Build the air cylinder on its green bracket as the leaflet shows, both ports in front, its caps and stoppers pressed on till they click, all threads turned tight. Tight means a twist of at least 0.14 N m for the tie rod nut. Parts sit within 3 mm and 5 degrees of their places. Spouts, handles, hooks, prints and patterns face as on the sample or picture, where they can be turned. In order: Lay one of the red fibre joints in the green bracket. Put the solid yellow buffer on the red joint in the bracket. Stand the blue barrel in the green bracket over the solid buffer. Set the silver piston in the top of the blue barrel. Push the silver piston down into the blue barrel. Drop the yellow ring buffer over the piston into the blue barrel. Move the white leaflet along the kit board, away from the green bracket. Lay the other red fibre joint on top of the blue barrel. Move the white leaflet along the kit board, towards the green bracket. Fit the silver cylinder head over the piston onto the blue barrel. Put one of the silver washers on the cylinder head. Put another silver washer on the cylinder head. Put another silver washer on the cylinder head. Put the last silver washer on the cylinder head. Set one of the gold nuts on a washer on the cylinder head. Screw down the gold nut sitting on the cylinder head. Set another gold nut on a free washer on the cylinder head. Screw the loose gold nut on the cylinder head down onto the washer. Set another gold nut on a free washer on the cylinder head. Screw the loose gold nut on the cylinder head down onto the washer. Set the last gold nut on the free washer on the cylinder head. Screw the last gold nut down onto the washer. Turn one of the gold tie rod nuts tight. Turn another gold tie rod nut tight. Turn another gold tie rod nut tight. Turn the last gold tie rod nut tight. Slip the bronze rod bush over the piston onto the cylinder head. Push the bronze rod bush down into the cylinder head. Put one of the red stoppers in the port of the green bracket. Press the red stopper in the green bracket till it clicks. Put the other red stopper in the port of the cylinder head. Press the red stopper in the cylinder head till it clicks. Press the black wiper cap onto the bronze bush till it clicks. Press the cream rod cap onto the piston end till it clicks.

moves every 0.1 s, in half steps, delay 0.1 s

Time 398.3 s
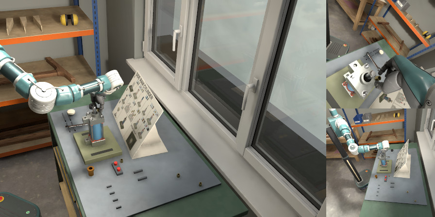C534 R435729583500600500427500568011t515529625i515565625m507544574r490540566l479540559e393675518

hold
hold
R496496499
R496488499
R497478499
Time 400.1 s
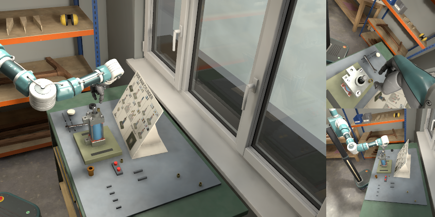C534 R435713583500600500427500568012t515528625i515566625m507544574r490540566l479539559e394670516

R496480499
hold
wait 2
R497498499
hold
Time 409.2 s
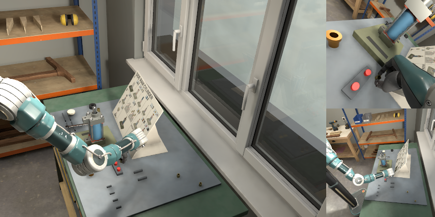C534 R467778546500600500435500576003t515535625i516561626m507544574r490540566l479539559e446704464

Rt500503499i500496499
Rt501507497i501492497m500500498r500500498l500500498
Rt501511495i501489495m500500497r500500497l501500497
Ri502490496m500500497
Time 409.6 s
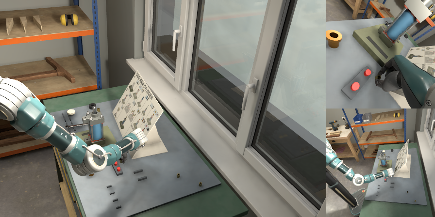C534 R467778546500600500435500576001t515535624i516559625m507544573r490540565l479539558e446704464

Rt501512497i502489497m500500497r500500497l501501497
Rm500500497r500500497
Rm500500497l500500498
Rm500500497r500500497l500500498
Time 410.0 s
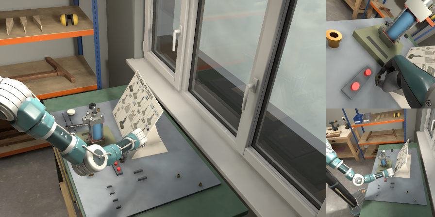C534 R467778546500600500435500576000t515536624i516559626m507544569r491540561l479540555e446704464

hold
Rm500500497r499501497l500501498
hold
Rm500500497l500501498
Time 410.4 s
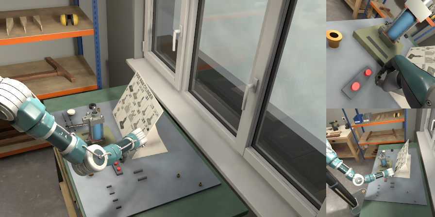C534 R467778546500600500435500576000t515536624i516559626m507544566r490541558l479540553e446704464

Rr500501499
hold
Rt502511496m500501499r500501499l500501499
hold
R496496499
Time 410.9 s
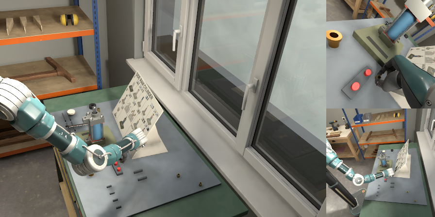C534 R467778546500600500435500576001t515536624i516559626m507545563r490542556l478542551e446704464

R496484499i501489496r500501499
R497468499502502499500
R499454498502508499500
R499446498500516500500
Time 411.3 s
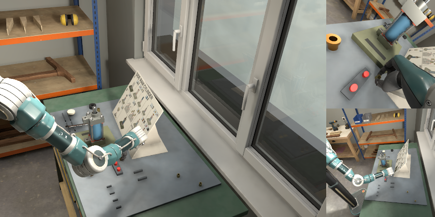C534 R467773546500600501437500578001t516536624i516559626m507545563r490543556l478542550e447703460

R499444498500526500500
R497446499500534500500
R497450497500536500500
R497448499500538500500
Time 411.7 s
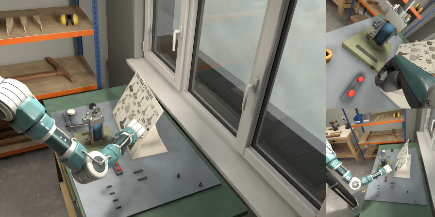C534 R467762546501600500455500590001t516536624i516559626m507545563r490543556l478542550e449702451

R496448499500538500500
R496448501500540500500
R494452502501540502500
R492454503500538500500
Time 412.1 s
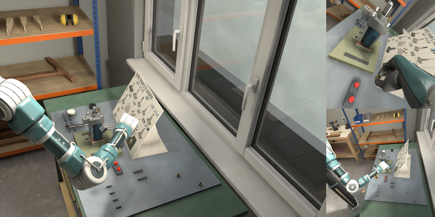C534 R467751546500600500482500598001t516536624i516559625m507545563r490543556l478542550e448702445

R487456505500538500500
R483458506500540500500
R479460507500540500500
R478462510500538500500
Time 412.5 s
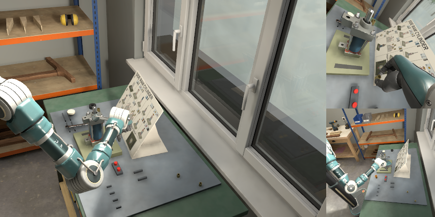C534 R464743547500600500510500600001t516536624i516559625m507545563r490543556l478542550e445705444

R474464511500538500500
R471466514500538500500
R467468516500538500500
R464470517500540500500
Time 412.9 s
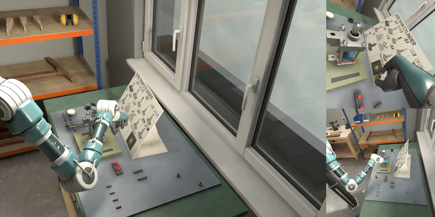C534 R459736550500600500537500593001t516536624i516559625m507545563r490543556l478542550e438710449

R462472518500540500500
R460474518500538500500
R458474519500538500500e466516548
R458474519500538500500
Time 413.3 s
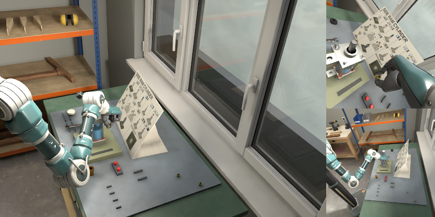C534 R451731554500600500561500579001t516536624i516559625m507545563r490543556l478542550e430714459

R460474518500538500500
R460474518500538500500
R459474521500538500500
R459476521500538500500e474496560
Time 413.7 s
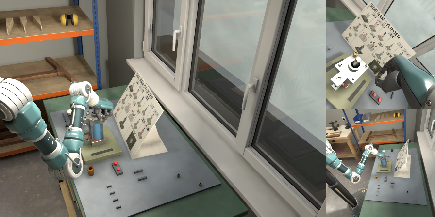C534 R443726559500600500581500559001t516536624i516559625m507545563r490543556l478542550e421716470

R458476519500538500500e488488557
R460476518499538498500e483486559
R460474518498538501500
R458476519498538501500
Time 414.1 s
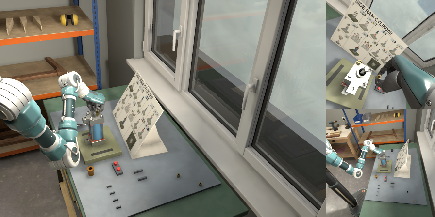C534 R435721563500600500594500534001t516536624i516559625m507545563r490543556l478542550e417714483

R467488514500536500500
R478500510500530500500e454496533
R489510504500522500500e460500518
R494512500500516500500
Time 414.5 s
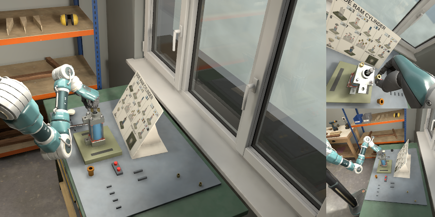C534 R430720566500600500599500513001t516536624i516559625m507545563r490543556l478542550e408713490

R497510499t500511497i502488496
hold
R497500499
hold
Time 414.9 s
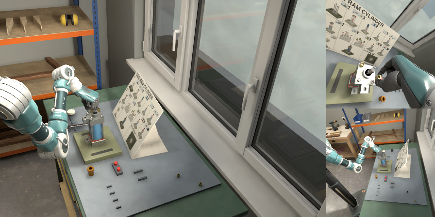C534 R430722566500600500600500509001t515536624i516559625m507545563r490543556l478542550e406713490

R497500497
R494508496501500497500
R493518492502500495500
R490522489502500495500
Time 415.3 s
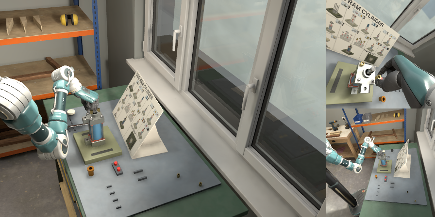C534 R430724565502600500600498510001t515536624i516559625m507545563r490543556l478542550e406714489

R490520491502500495500
R494512494
R497504497501500497500
hold
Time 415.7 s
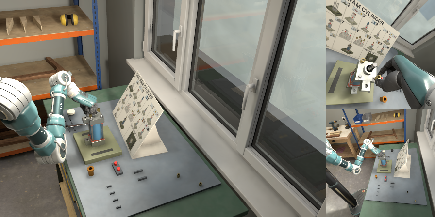C534 R429727564504600501599496510001t515536624i516559625m507545563r490543556l478542550e405715486

hold
R498500501
R498504501
R498506501
R497508499
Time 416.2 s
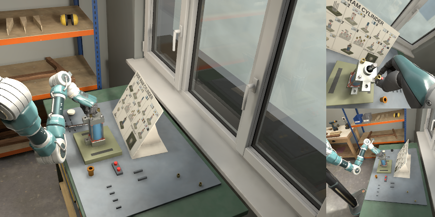C534 R429727564504600502599496510001t515536624i516559625m507545563r490543556l478542550e405715485

R497508499
R497510499
R497508499t502511496
hold
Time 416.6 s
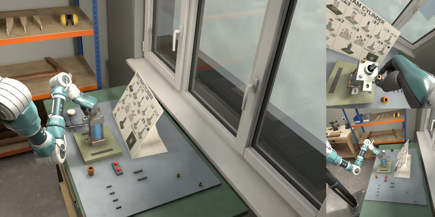C534 R429729564504600501599496510001t515536624i516559625m507545563r490543556l478542550e405716485

hold
Rt500506498i501494498m500500501r500500501l500500501
Rt499496500i500504500m500500502r500499502
Rt498496500i501505500m500500503l500499502
Rt495497500i505503500r500499502l501499502
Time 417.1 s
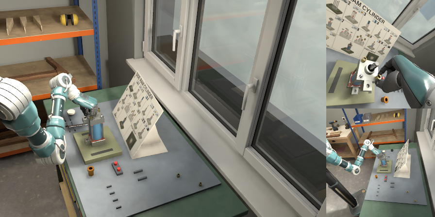C534 R429730564504600501599496510005t514533624i516562625m507545565r490542557l478542552e405716485

Rt491501500i508499500m500500502r500500502l501499502
Rt490505500i510495500m500500502r500500502
Rt493506500i506494500l500500501
Rt500508500i501493499m500500502r500500501l500500501
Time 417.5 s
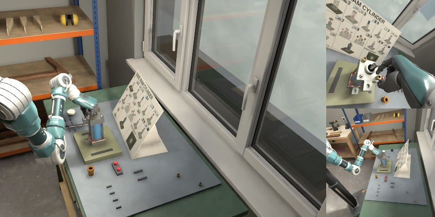C534 R429730564504600501599496510001t503536624i527559626m507545567r490541560l478541554e405716485

Rt507511499i496490497r500500501
Rt511512498i495488496
Rt511506499i496491497r500500501
Rl500500501
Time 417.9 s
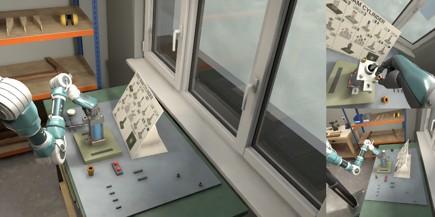C534 R429730564504600502599496510000t507541624i524556625m507545569r490541561l478541554e405716485

Ri496491497
Rt510508497i496491496m500500501
Ri496490496
Rt510511496i497489496
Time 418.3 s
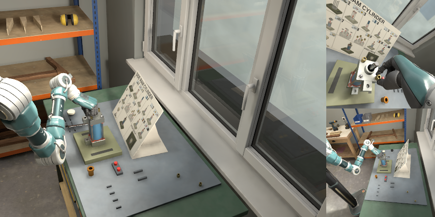C534 R429730564504600501599496510000t510538625i521557626m507545569r490542561l478541555e405716485

Ri497489496
hold
Rt508513495r500500501
Rt503499500i499501500
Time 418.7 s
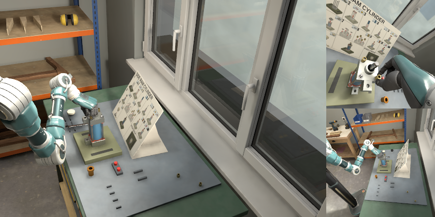C534 R429730564504600502599496510001t514536625i516558626m507545570r490542561l478541555e405716485

Rt502496500i499504500
Rt501496500i499505500
Rt497497499i503503499
Rt492500500i508500500
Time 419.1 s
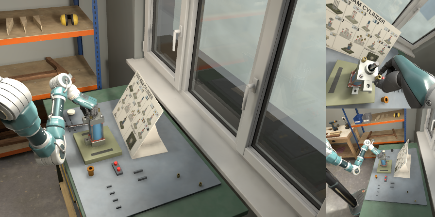C534 R429730564504600502599496510007t515532625i516563626m507545570r490542562l478541555e405716485

Rt488504500i510496500
Rt490506500i509495500
Rt497508499i503493499
Rt505510499i498491498
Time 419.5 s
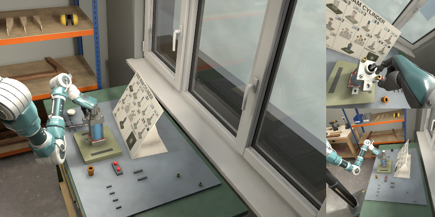C534 R429730564504600502599496510000t503537625i527558625m507545570r490542562l478541555e405716485

Rt510512498i495488497
Rt511507499i495491497
Ri496492497
Ri496492497
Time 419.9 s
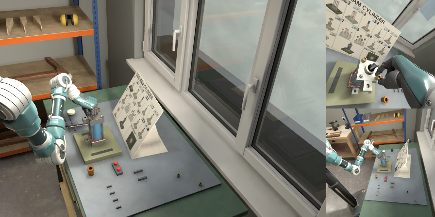C534 R429729564504600502599496510000t508540625i524556626m507545570r490542562l478541555e405716485

Rt509508497
Rt509509497i496490496
Rt510510496
Rt510511496i497489495
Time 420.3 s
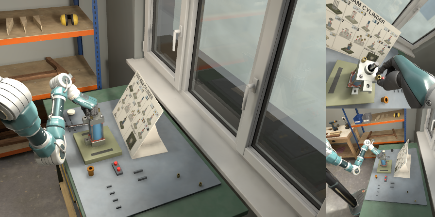C534 R429730564504600502599496510000t510537625i519558626m507545570r490542562l478541555e405716485

hold
Rt508513496
Rt503500500i499501500
Rt502498500i499503500
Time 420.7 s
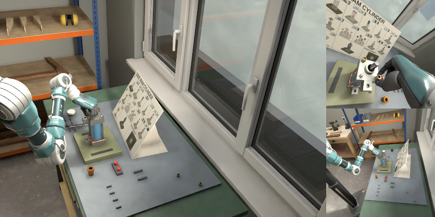C534 R429730564504600501599496510002t515535625i516559626m507545570r490542562l478541555e405716485

Rt501496500i499505500
Rt499497500i501503500
Rt494499500i505501500
Rt489502500i509497500
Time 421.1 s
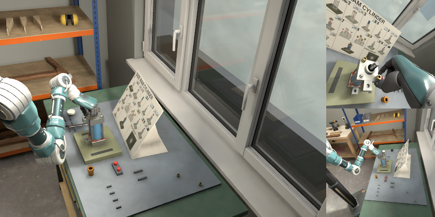C534 R429730564504600502599496510007t514532625i518563626m507545570r490542562l478541555e405716485

Rt489505500i510495500
Rt494507499i506494499
Rt502509499i500492499
Rt508511498i495489497
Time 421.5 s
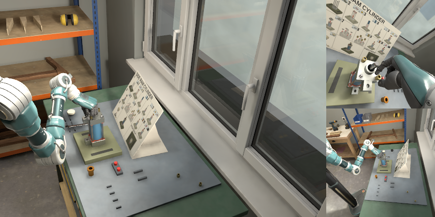C534 R429730564504600502599496510000t504539625i527556625m507545570r490542562l478541555e405716485

Rt510511498i495488497
Rt510506499i496492497
Rt510506499
Rt510507498i496492496
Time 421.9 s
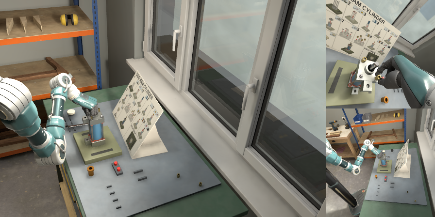C534 R429729564504600502599496510000t508539625i523556626m507545570r490542562l478541555e405716485

Rt510508497i496491496
Rt510510497
Rt509511496i497489496
Rt509512496
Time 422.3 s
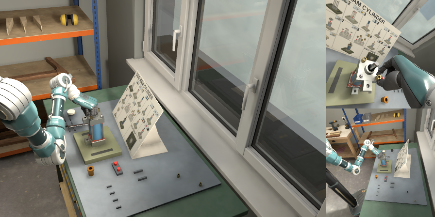C534 R429730564504600502599496510000t511537625i519558626m507545570r490542562l478541555e405716485

hold
Rt508513495
Rt503498500i498502500
Rt502496500i498505500
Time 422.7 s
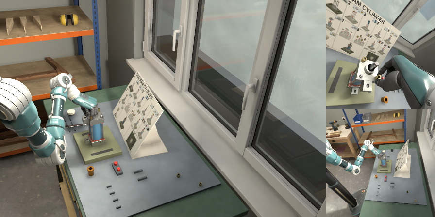C534 R429730564504600502599496510002t514535625i517559626m507545570r490542562l478541555e405716485

Rt501496500
Rt496498499i503502499
Rt491501500i508499500
R497500499t489504500i511496500
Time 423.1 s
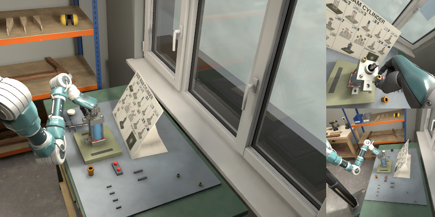C534 R429730564504600502599496510007t511532624i519562625m507545570r490542562l478541555e405716485

Rt492506500i508494500
Rt498508499i502493499
Rt506510499i497490498
Rt510512498i495488496
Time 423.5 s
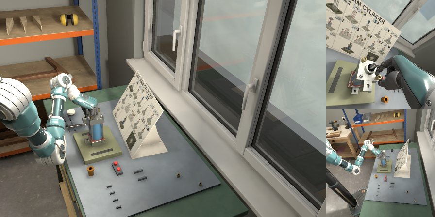C534 R429730564504600502599496510000t505540624i526556625m507545570r490542562l478541555e405716485

Rt510507499i495491497
Rt510506499i496492497
hold
Rt510508497i497491496
